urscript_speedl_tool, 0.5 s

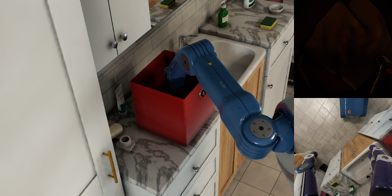R 581 743 1247, 0 100 0, -98 0 -18, 126, tips 0 -75 146, 12 74 147, -12 74 147. L 22 1118 1230, 0 100 1, 96 0 27, 126, tips 0 90 134, 12 -92 134, -12 -92 134. Camera 1126, -6 63 77, 99 10 0

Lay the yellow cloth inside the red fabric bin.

speedl(in_tool([0.000, 0.000, 0.000, 0.00, 0.00, 0.00]), a=5) # right
rq_move(0) # right
set_thumb([0.000, 0.000, 0.000]) # right
set_index([0.000, 0.000, 0.000]) # right
set_middle([0.000, 0.000, 0.000]) # right
speedl(in_tool([0.000, 0.001, 0.010, 0.00, 0.00, 0.00]), a=5) # left
rq_move(0) # left
set_thumb([0.000, 0.008, -0.006]) # left
set_index([0.000, -0.003, 0.000]) # left
set_middle([0.000, -0.006, -0.002]) # left
